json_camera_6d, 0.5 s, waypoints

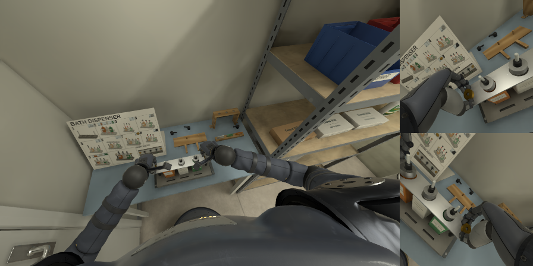R 30 122 680, 0 58 81, -43 -73 52, 19, tips 15 30 124, 23 62 124, 6 66 125, -10 40 62, -21 39 56. L -223 169 647, -1 58 82, 28 78 -55, 21, tips 16 -30 124, 23 -67 125, 6 -64 124, -10 -40 62, -21 -40 56. Base. Camera 764, 0 -58 -82
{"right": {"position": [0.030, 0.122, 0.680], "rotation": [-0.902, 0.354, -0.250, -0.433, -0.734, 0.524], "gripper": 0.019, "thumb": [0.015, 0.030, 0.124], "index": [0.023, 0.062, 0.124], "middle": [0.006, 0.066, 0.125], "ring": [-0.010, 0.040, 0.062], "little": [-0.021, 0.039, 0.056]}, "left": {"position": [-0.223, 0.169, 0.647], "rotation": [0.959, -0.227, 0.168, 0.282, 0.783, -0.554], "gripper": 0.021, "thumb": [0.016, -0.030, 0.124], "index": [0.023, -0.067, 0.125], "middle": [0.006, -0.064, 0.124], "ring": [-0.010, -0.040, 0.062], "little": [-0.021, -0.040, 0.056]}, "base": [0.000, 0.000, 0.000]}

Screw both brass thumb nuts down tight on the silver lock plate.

{"right": {"position": [0.029, 0.119, 0.680], "rotation": [-0.957, -0.239, 0.166, 0.291, -0.783, 0.550], "gripper": 0.003, "thumb": [0.018, 0.040, 0.122], "index": [0.023, 0.059, 0.124], "middle": [0.006, 0.060, 0.123], "ring": [-0.009, 0.041, 0.057], "little": [-0.020, 0.040, 0.052]}, "left": {"position": [-0.225, 0.168, 0.647], "rotation": [0.822, 0.463, -0.331, -0.569, 0.677, -0.467], "gripper": 0.005, "thumb": [0.015, -0.041, 0.121], "index": [0.023, -0.058, 0.123], "middle": [0.006, -0.059, 0.123], "ring": [-0.010, -0.041, 0.058], "little": [-0.021, -0.041, 0.053]}, "base": [0.000, 0.000, 0.000]}
